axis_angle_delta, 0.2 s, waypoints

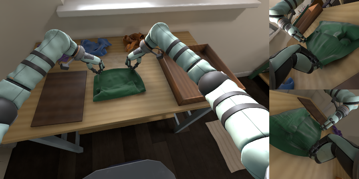R 626 -109 26, 0 3 -100, 4 100 3, 0, tips 13 35 102, 18 45 104, 4 49 103. L 620 71 26, 0 -3 -100, -3 100 -3, 0, tips 13 -35 102, 17 -46 104, 4 -47 104. Base. Camera 203 -16 488, 52 -14 -84, -18 -98 5

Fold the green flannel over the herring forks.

right position: -0.4 0.0 0.8; rotation: -0.22 -0.97 0.01 0.4; thumb: 0.1 0.5 -0.1; index: -0.1 -0.4 -0.1; middle: 0.0 -0.2 0.1
left position: -0.5 0.0 0.8; rotation: -0.19 -0.98 -0.02 0.4; gripper: 0.0; thumb: 0.0 -0.6 -0.2; index: 0.0 0.5 -0.1; middle: 0.0 0.2 0.0
